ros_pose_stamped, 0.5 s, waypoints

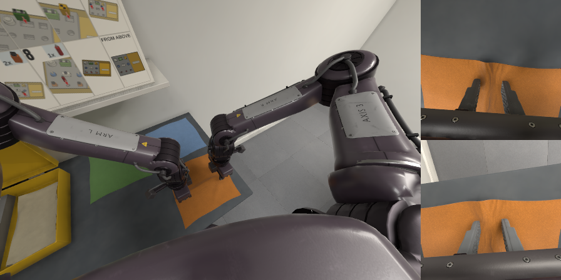R 374 -126 13, 0 0 -100, -97 -24 0, 33. L 332 40 13, 0 0 -100, 97 24 0, 33. Base. Head -15 52. Camera 127 -20 598, 59 -16 -79, -26 -97 0
right_pose: {position: {x: 0.3737, y: -0.1263, z: 0.0133}, orientation: {x: 0.789, y: -0.614, z: 0.000, w: 0.000}}
right_gripper: {position: 0.0333}
left_pose: {position: {x: 0.3320, y: 0.0403, z: 0.0133}, orientation: {x: 0.615, y: 0.788, z: -0.001, w: 0.001}}
left_gripper: {position: 0.0334}
base: {forward: 0.0000, left: 0.0000, turn_left: 0.000}
head: {pan: -0.263, tilt: 0.906}

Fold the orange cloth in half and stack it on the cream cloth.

right_pose: {position: {x: 0.3736, y: -0.1264, z: 0.0117}, orientation: {x: 0.788, y: -0.615, z: 0.000, w: 0.000}}
right_gripper: {position: 0.0240}
left_pose: {position: {x: 0.3320, y: 0.0402, z: 0.0118}, orientation: {x: 0.615, y: 0.789, z: -0.001, w: 0.000}}
left_gripper: {position: 0.0240}
head: {pan: -0.261, tilt: 0.907}
